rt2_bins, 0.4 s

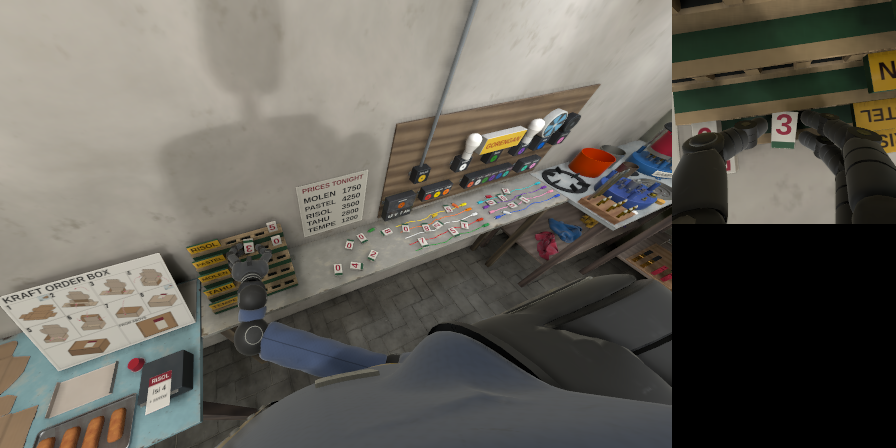R 692 104 188, 94 3 -35, 4 98 18, 42, tips 0 -33 177, 15 31 178, -15 31 178. Base. Head -21 49. Camera 127 -30 885, 61 -23 -75, -36 -93 0

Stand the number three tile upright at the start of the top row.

0 130 128 127 128 128 128 190 128 132 128 128 125 128 128 125 128 128 128 128 128 128
